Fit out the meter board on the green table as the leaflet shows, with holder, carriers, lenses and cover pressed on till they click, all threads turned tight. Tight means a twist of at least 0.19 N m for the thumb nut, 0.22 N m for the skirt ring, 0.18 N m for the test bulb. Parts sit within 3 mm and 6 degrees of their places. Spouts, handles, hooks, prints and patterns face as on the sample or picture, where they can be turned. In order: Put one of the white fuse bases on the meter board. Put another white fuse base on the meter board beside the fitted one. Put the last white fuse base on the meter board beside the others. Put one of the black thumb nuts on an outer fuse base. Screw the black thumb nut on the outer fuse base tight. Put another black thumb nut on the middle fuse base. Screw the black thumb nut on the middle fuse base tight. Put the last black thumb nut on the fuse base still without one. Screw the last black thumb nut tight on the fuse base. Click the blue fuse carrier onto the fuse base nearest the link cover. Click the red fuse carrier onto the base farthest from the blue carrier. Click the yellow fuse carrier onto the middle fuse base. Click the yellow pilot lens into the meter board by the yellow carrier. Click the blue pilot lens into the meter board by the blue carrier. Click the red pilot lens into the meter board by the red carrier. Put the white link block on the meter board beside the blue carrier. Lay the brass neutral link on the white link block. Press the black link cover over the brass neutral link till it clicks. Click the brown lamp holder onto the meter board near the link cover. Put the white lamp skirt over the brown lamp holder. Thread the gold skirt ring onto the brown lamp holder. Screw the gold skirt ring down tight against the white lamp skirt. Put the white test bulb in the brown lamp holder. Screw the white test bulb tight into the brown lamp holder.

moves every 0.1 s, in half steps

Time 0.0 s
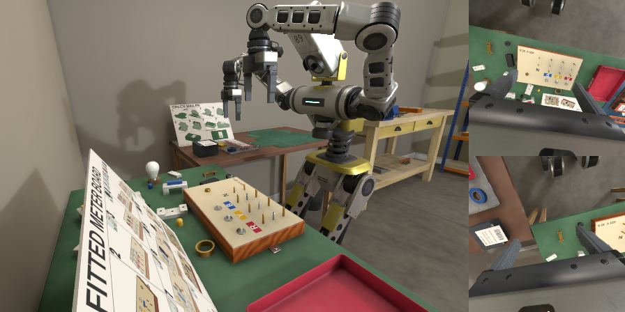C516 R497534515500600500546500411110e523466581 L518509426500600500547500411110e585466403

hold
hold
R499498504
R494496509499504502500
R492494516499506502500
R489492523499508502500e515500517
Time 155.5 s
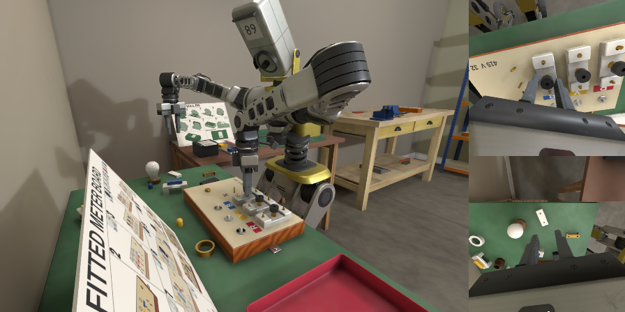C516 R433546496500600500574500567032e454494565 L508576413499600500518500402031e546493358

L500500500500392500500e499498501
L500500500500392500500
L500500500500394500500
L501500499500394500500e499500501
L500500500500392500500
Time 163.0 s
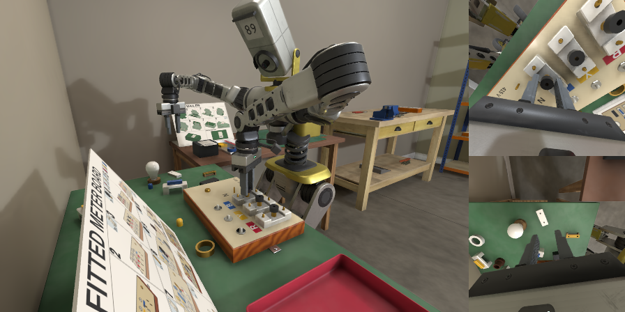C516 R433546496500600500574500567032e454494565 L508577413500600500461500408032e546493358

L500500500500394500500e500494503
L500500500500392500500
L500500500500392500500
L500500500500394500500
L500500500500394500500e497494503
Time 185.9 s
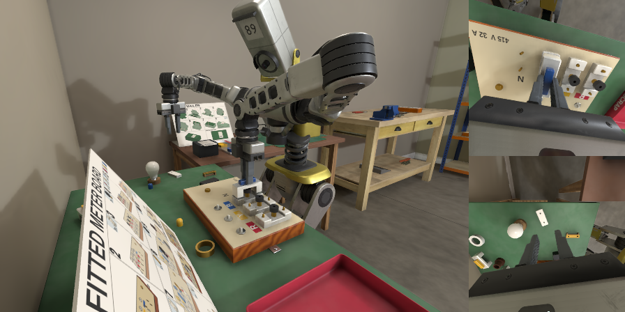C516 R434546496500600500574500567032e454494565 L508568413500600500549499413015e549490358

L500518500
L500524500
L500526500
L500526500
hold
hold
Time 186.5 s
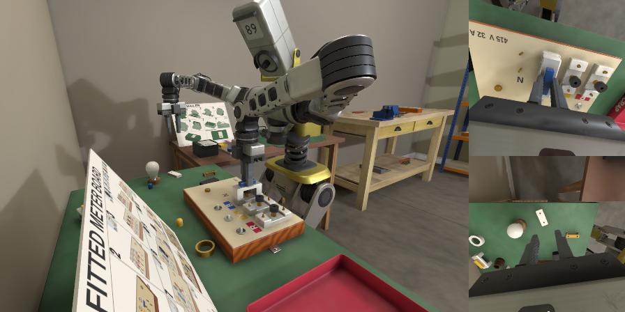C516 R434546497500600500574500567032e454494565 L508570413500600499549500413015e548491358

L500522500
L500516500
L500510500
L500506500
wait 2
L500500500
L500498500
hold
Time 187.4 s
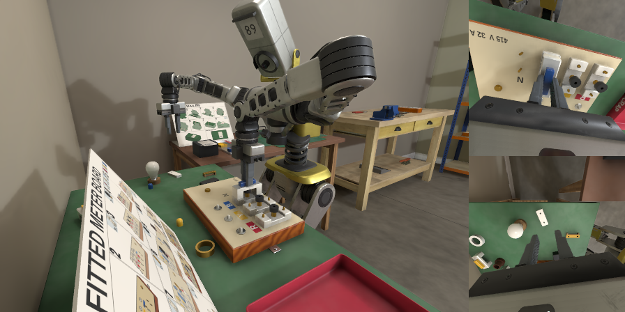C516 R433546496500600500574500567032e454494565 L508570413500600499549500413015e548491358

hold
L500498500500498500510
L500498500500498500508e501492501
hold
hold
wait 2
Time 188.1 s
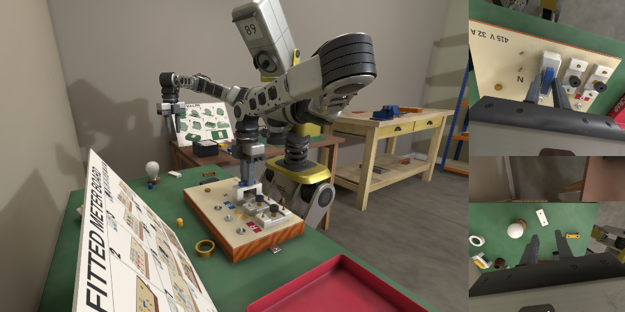C516 R433546496500600500574500567032e454494565 L508569413500600500550500413023e549490358

L500482500
L499464499500496500508
L491448498500484500500
L483442495500472500500
L466446493500464500500
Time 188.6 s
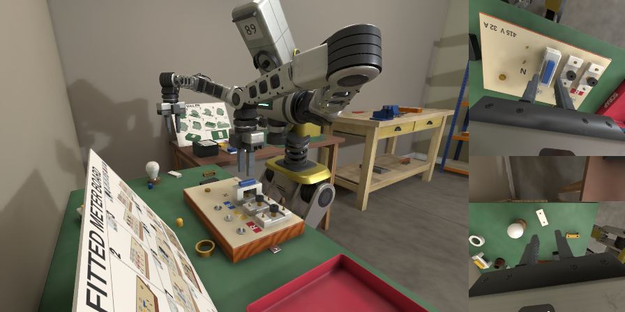C516 R433546496500600500574500567032e454494565 L507559412500600499559500419031e552486359

L453456490500462500500e488472516
L444468487500462500500
L437474486500462500500
L434482487500462500500
L433488485500464500500
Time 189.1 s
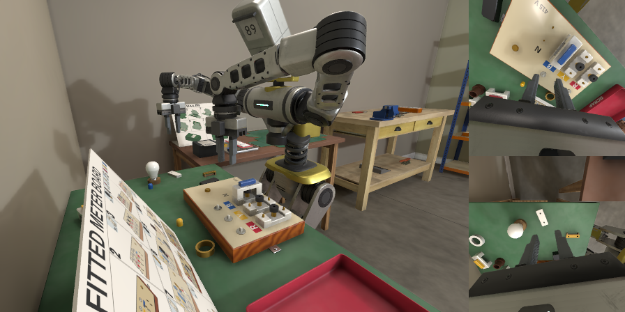C516 R433546496500600500574500567032e454494565 L492551409500600500583500444031e545481363

L433492485500464500500
L433494485499462501500e462488522
L433496485499462501500
L433496485500462503500
L433500485501462501500
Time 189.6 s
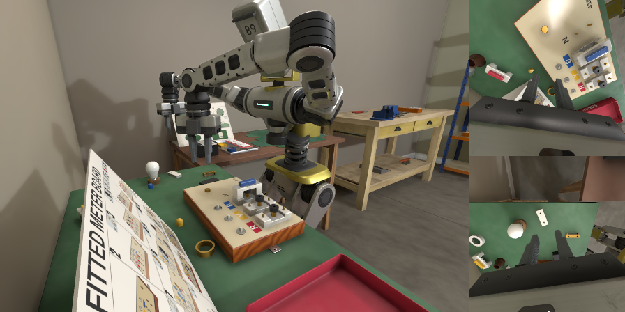C516 R433546496500600500574500567032e454494565 L474549405500600500597500476031e534480369

L434502484500464500500
L433504485500464500500
L433504485499462501500
L433506485499462501500
L433508485499464501500e454510534
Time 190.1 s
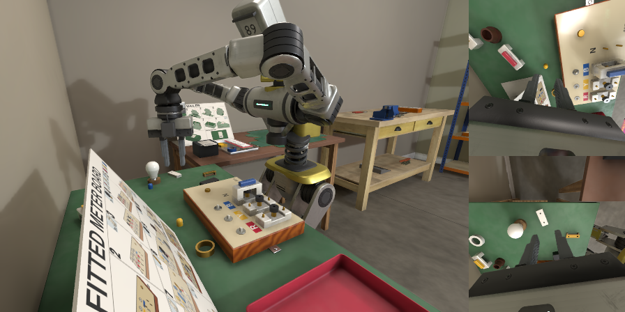C516 R433546496500600501574500567032e454494565 L456550401500600500599500510031e522483375

L433512485500464500500e454514537
L433514485500462503500
L435520485499462501500
L438524485499464501500
L441532488500464500500
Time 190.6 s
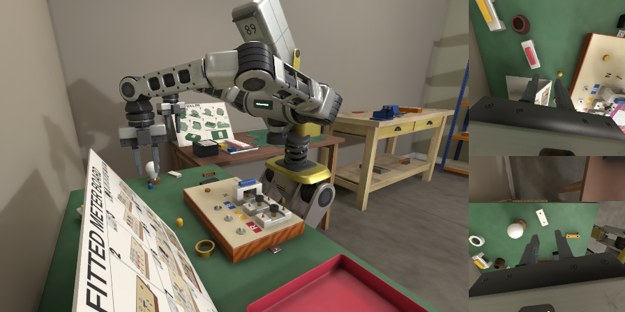C516 R433546496500600501574500567032e454494565 L439554397500600500590500543031e509489386

L444540487499462501500
L453550490499462501500
L464556492500462503500
L477562493500464503500
L486562495499466501500
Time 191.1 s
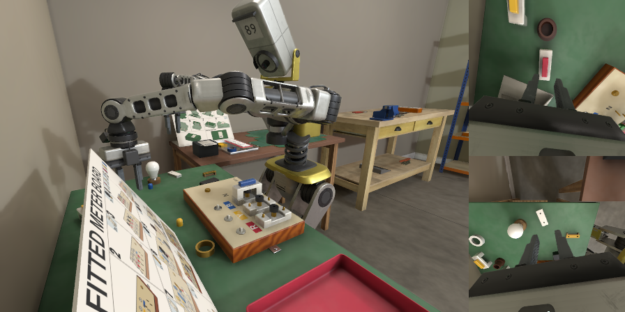C516 R433546496500600500574500567032e454494565 L428568395500600500570500571031e499503395

L493554499500476500500
L497542500500488500500
L499524499
hold
L500502500
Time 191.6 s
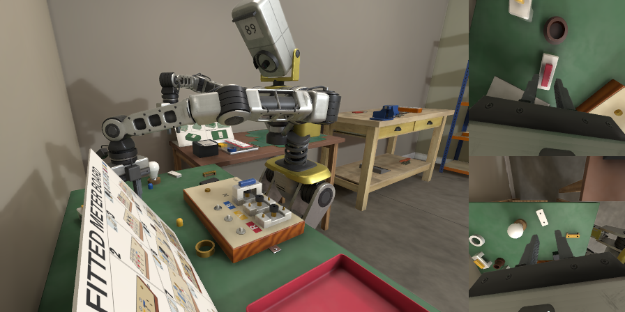C516 R433546496500600500574500567032e454494565 L427577395500600500561500579031e498509397

hold
hold
hold
L501508499500498500500
L501516499500496500500
L501526499
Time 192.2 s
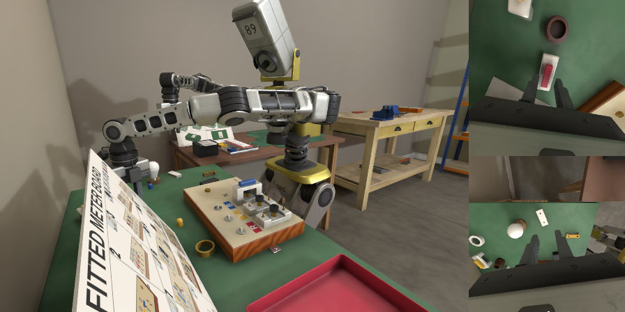C516 R433546496500600500574500567032e454494565 L427579394500600500560500580031e498510397

L500530500
L500526500
L500518500
L500508500
hold
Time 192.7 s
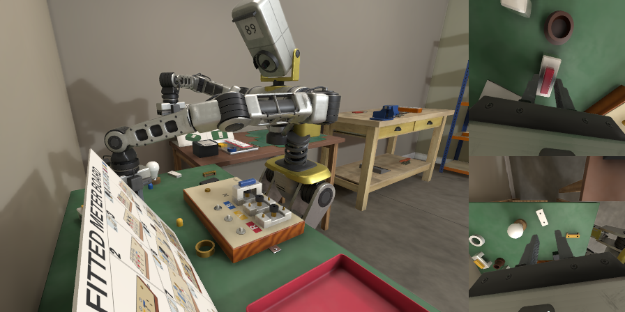C516 R433546496500600500574500567032e454494565 L427584394500600500560500580031e498514398

hold
L500500500500500500469
hold
hold
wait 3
L500480500500504500500
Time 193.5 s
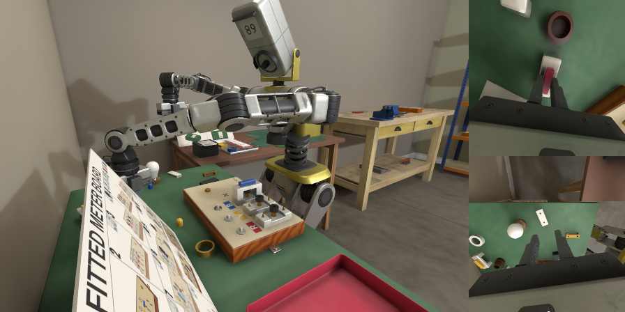C516 R433546496500600500574500567032e454494565 L427584394500600500560500580015e498514398

L500458500500510500500
L504432498500522500500
L511420499500532500500
L521414497500538500500
L531420495500540500500e532434464
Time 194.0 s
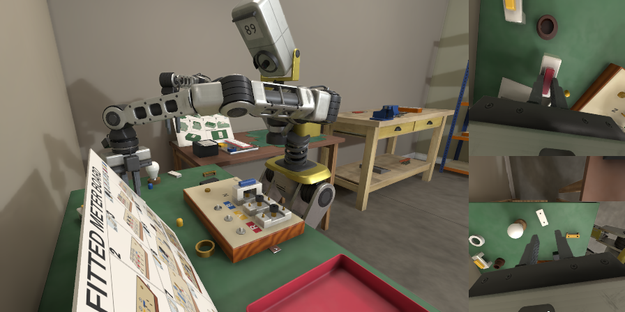C516 R433546496500600500574500567032e454494565 L429568394500600500576500565015e501502393

L545428495500540500500e543430458
L559436494500540500500
L569446492501540499500
L575458492501538499500
L580468491501538499500
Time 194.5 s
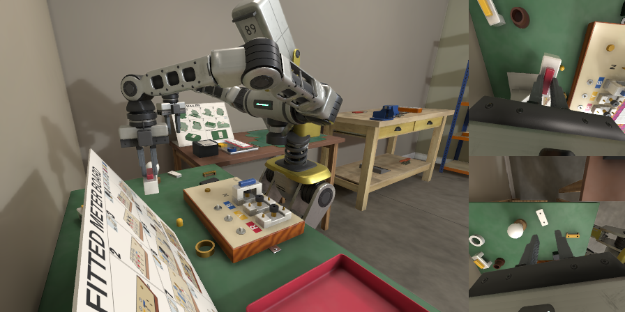C516 R433546496500600500574500567032e454494565 L445552392499600500594501533015e515486379

L583474491501540499500
L586480491500540500500
L586486491499540499500
L586490491500540497500
L586492491501538499500e575494465
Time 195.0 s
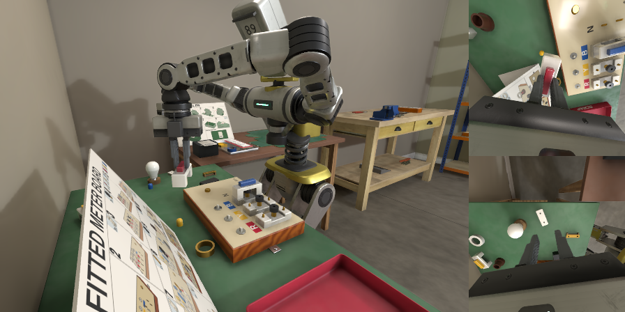C516 R433546496500600500574500567032e454494565 L467547390500600500600500496015e535482367

L586494491500538500500e578498467
L587498490500540500500e578506470
L586500491501540499500
L586502491501540499500
L586504491500538497500
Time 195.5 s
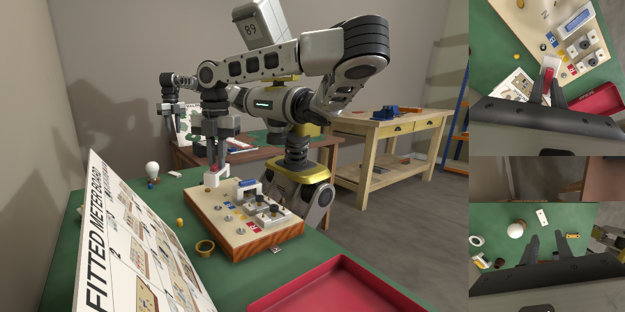C516 R433546496500600500574500567032e454494565 L490547388499600500592501461015e557484359

L586506491499538499500
L586510491500540500500
L586514491500540500500
L583522491501538499500
L577532492500538497500
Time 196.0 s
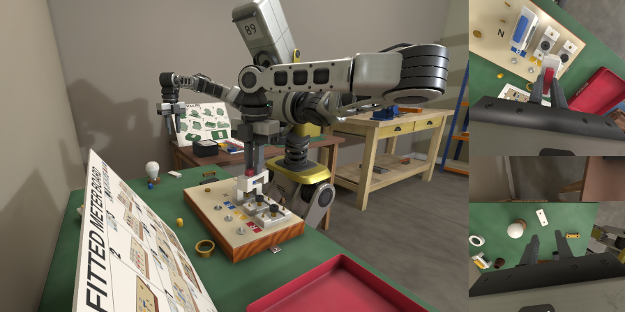C516 R433546496500600500574500567032e454494565 L513550385499600500572501431015e579496355

L565546494499540499500
L549558496500538500500
L530558497501526499500
L511546499501516499500
L501528499
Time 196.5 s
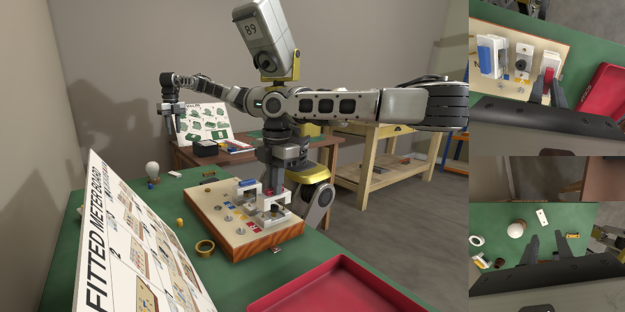C516 R433546496500600500574500567032e454494565 L524564384500600501550501413015e591508356

hold
L500502500
hold
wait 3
L500502500497500500500
L501508499
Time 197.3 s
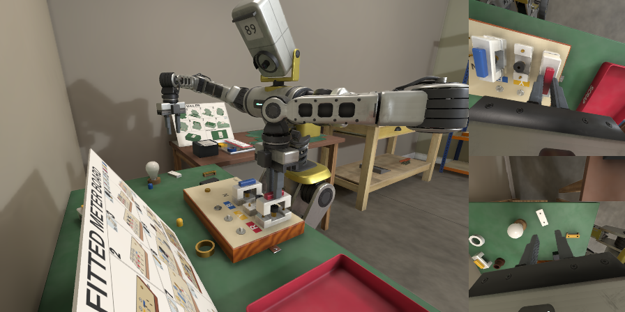C516 R433546496500600500574500567032e454494565 L524566384500600500550500413015e591509356

L503510500
L501510501
L500512500
L500514500
L500518500
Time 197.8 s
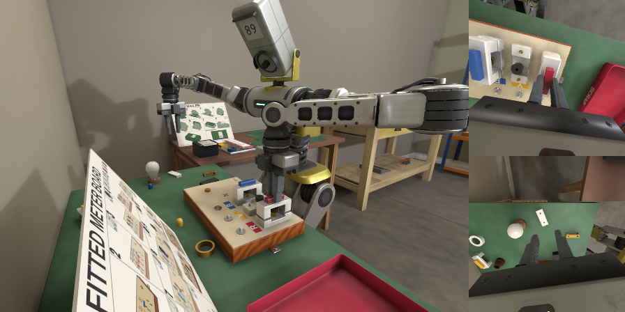C516 R434546496500600500574500567032e454494565 L524568384500600499550499413015e591509356

L500524500
L500524500
L500524500
L500526500
hold
L500520500
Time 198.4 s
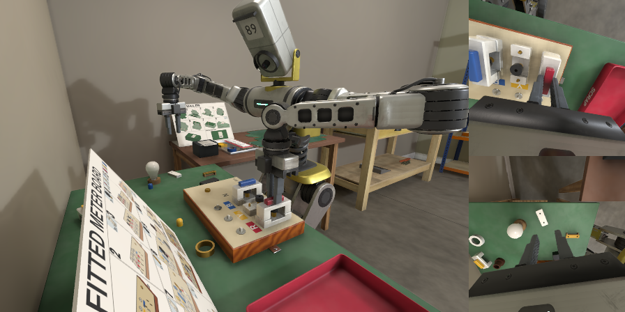C516 R434546497500600500574500567032e454494565 L524569384500600499549499413015e590509356

L500514500
L500510500
L500506500
L500504500
hold
hold
L500500500
L500498500
L500496500
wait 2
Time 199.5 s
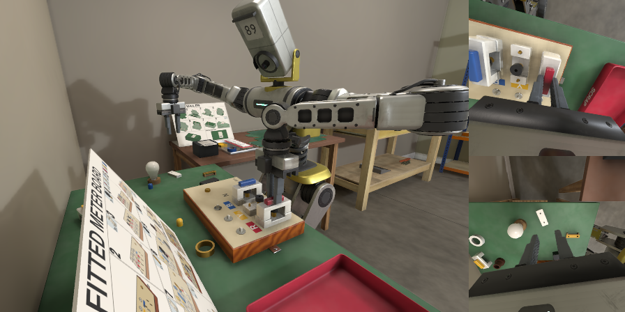C516 R433546496500600501574500567032e454494565 L524569384500600499549499413015e591510356

L500498500500500500510
L500498500500500500508
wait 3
L500500500
hold
hold
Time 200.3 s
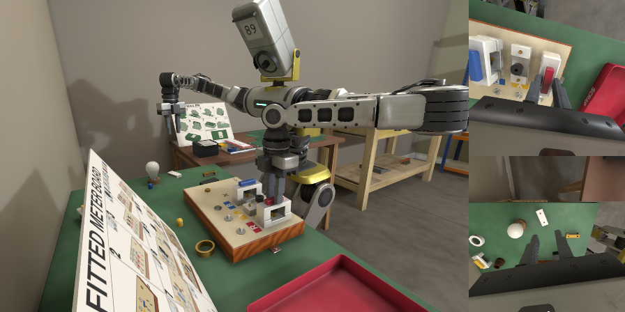C516 R433546496500600500574500567032e454494565 L524569384500600499549499413023e591509356

R499484499501494501540 L500482500
R494466492504486504540 L501464496500498500500
R484448473508478509540 L500456476500492500500
R476444452509470511532 L500464452500484500500
R467452432511466512500 L501500433501480499500
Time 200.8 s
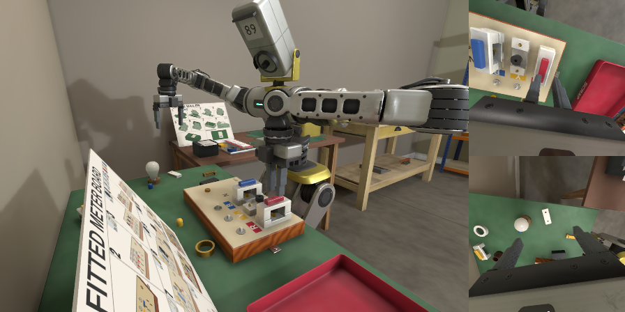C516 R430537491494600505563500578104e452488558 L524561379500600499555499416023e593510357

R460466424509466514500 L502536429501480499500
R457478419508466515500 L503544443500486500500
R459486417506466514500e486476417 L502530464499492501500
R457490416505466515500e490480418 L501514484
R454494416505466515500
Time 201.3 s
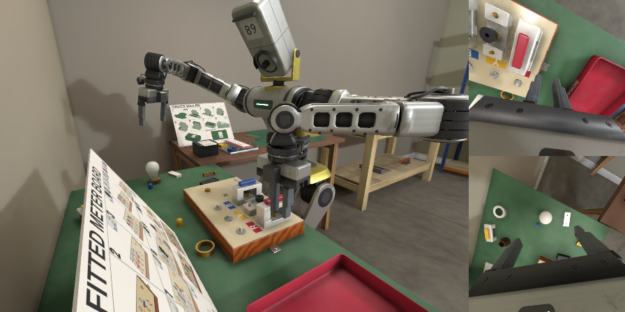C516 R419530470480598508536499593104e447481535 L525568367500600500564500423023e597513358

R456498415504466517500 L499500499
R456500415502466515500 L500500500
R457502413501466517500
R457506413501466517500
R457508413498466517500
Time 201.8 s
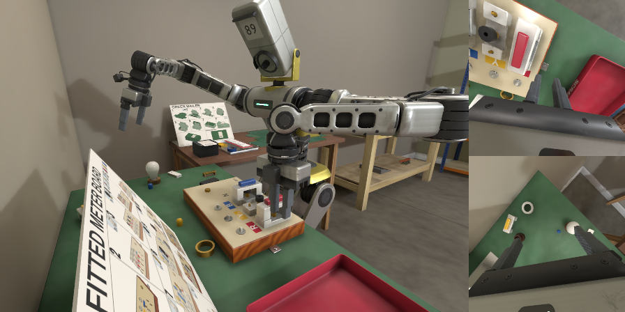C516 R408531447464593503505499600104e446482515 L525568367500600499563500423023e597513358

R457512413498466517500
R457516413497466516500
R459522414495466517500
R459530417495466517500
R462538420494464516500
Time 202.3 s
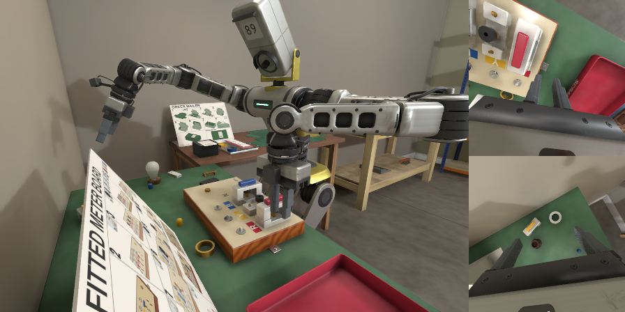C516 R397536424453587488474499597104e447489499 L525568367500600499563500423023e597513358

R465550425492464515500
R468558431491466516500
R473568441491466516500
R477576450489466515500
R484584464489466515500
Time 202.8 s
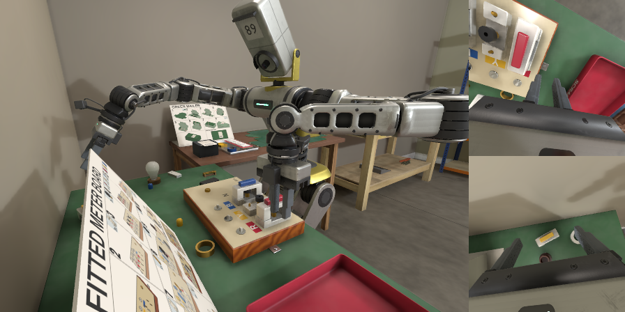C516 R390551407449579466445500583104e447502491 L525568367500600499563500423023e597513358

R489588474488466513500
R492588482488466511500
R498584487489470509500
R500568494492480509500
R501550499496488504500
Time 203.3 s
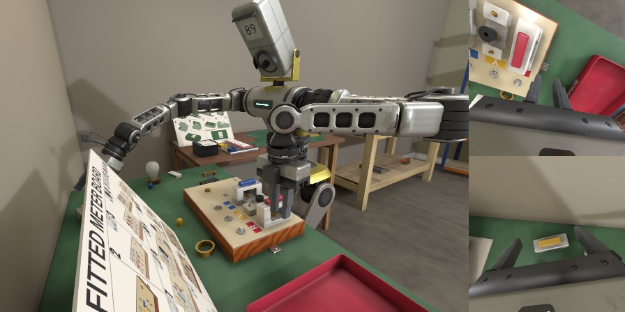C516 R388573402453570446424500566104e444517495 L525568367500600499563500423023e597513358

R500526500e501510499
R500510500
R499500499
hold
hold
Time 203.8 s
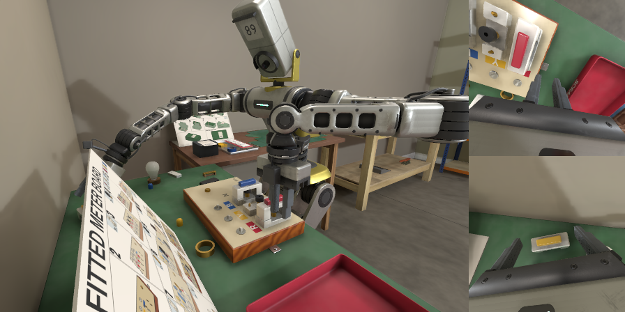C516 R388577402454570445423500564104e444519494 L525568367500600499563500423023e597514358

hold
R500512500
R499526499497502500500
R499540499
R500544500
R500538500
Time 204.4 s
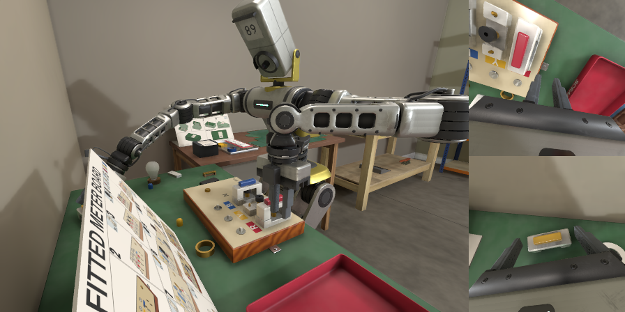C516 R388584402454569445424500565104e445523493 L525568367500600499563500423023e597514358

R499526501
hold
R500504500
hold
R501500499500502500460
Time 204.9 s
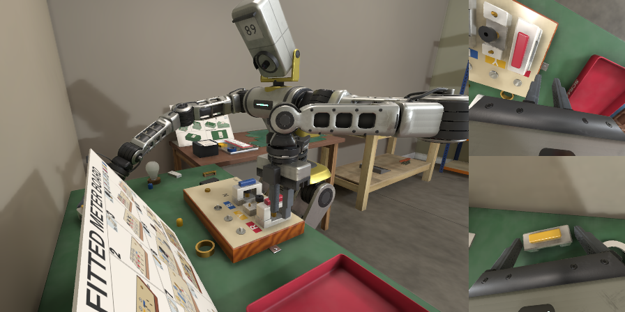C516 R388587402454569445424500565104e446525492 L525568367500600499563500423023e597514358

R500500500500502500460
R500500500500500500460
R500500500500500500490
R500500500500500500490
R500500500500500500490
hold
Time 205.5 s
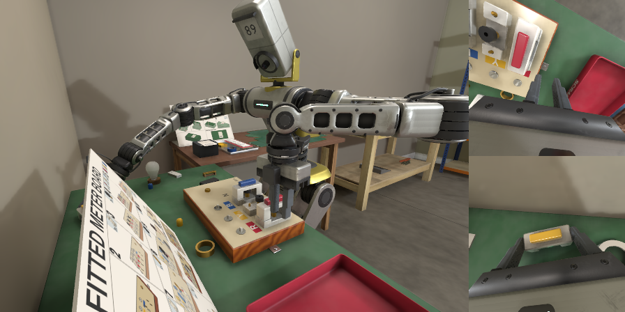C516 R388587402453569445424500565089e446525492 L525568367500600499563500423023e597514358

hold
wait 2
R503478500500498500500
R508454500500492500500
R531428498500484500500
R561422495500476500500
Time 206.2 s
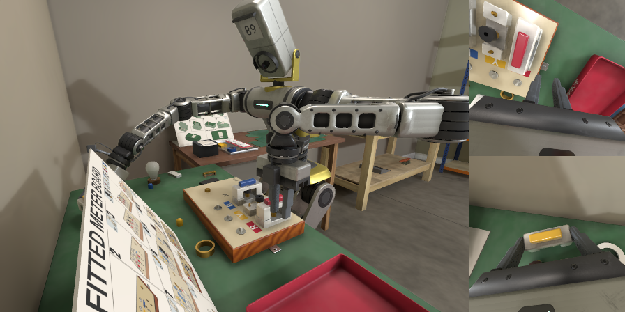C516 R392577402458569441419500559089e444520496 L525569367500600499563500423023e597514358

R586430494500472500500
R602446494500470500500
R612458495500470500500e492456533
R616464494500470500500e496464523
R617470495500470500500e498470517
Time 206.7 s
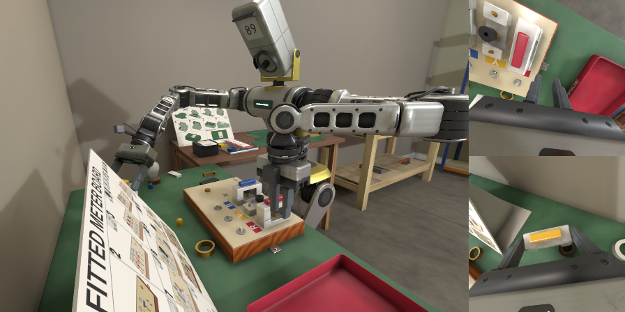C516 R420565400474569432406500535089e441508506 L525569367500600499563500423023e597513358

R617474495500470500500e499478513
R617476495499472499500e500482508
R617478495499472499500e503482500
R617480495500470500500e505480491
R619480496500470500500e505484488
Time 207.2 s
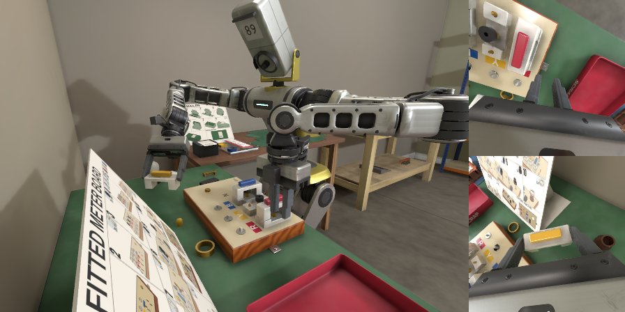C516 R451559399493569428400500510089e441502507 L525568367500600499563500423023e597514358

R619484496500470500500e506486484
R617486498500470500500e507488480
R619486496500470500500e511490470
R617488498499472499500e514492464
R617492498499472499500e516496458
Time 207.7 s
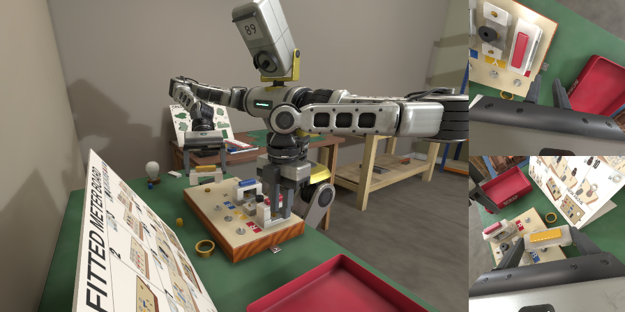C516 R482555398512569428401500483089e443499500 L525568367500600499563500423023e597513358

R617496498500472500500e517496457
R619504499500470500500e523502448
R616510499500470500500e523508448
R606530498499472499500e523522448
R589550499499474499500
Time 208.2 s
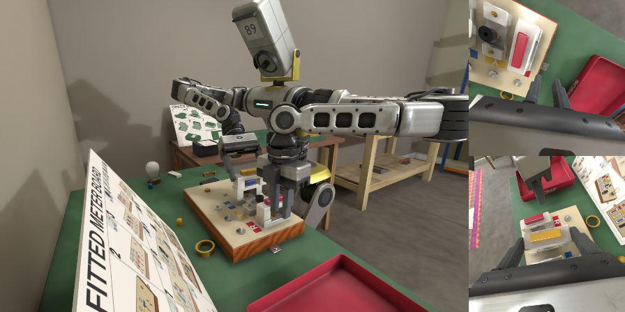C516 R512560397530569434409500458089e449501487 L525569367500600499563500423023e597513358

R555556501501480499500
R523548502500488500500
R503530500
R497514500
hold
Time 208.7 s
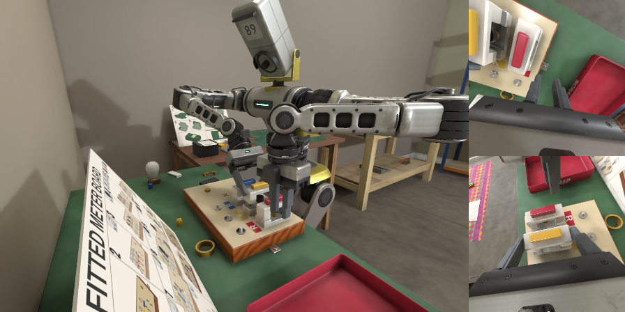C516 R517569397535569437413500451089e451509482 L525568367500600499563500423023e597514358

hold
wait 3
R500504500501500499500
R499510501
R500512503
R500510500
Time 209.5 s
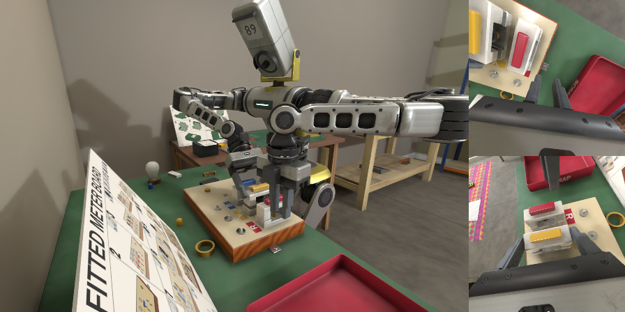C516 R517571398536569437413501451089e451510482 L525568367500600499563500423023e597514358

R500512500
R500516500
R500522500
R499528501
R499534501
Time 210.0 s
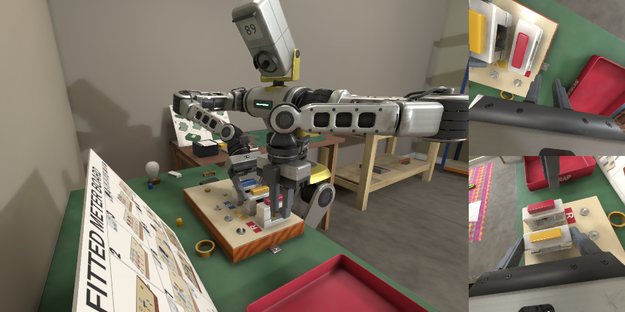C516 R517573397536568436413501451089e450513483 L525568367500600499563500423023e597513358

R499536501e505512491
R499542501e507514490
R499546501506500503500e507520490
R499546501e507522490
Re507518490
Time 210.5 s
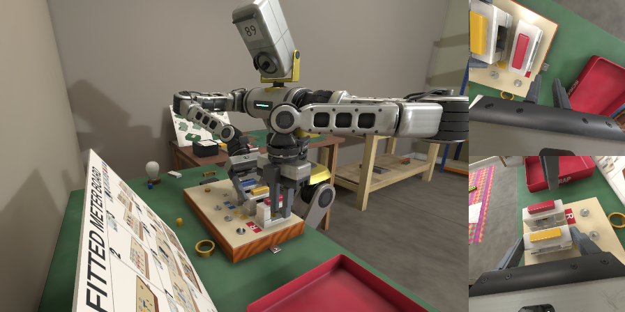C516 R517573397537566434413500451090e450514483 L525568367500600499563499423023e597514358

R500538503
R500528503
R500518503
R500510503
hold
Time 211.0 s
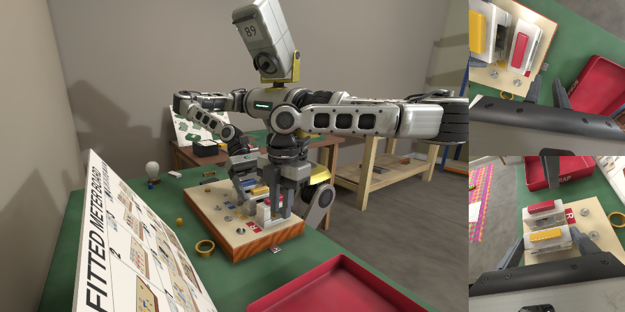C516 R517573397537567435413500451089e450513483 L525569367500600499563500423023e597515358

R500508503
hold
hold
R500506503504500501510
R500502503504500501508
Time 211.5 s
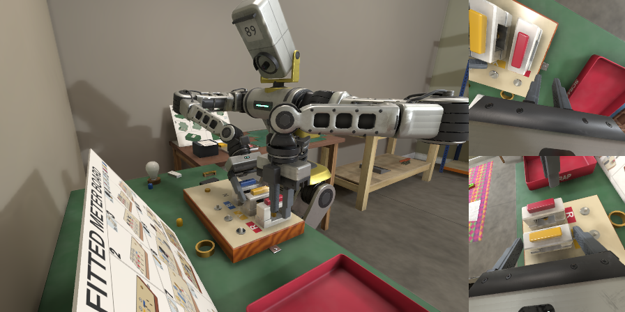C516 R517573398536568436413501451099e450513482 L525568367500600499563500423023e597514358

hold
hold
hold
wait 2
R499500499500500500460
R499500499500500500460
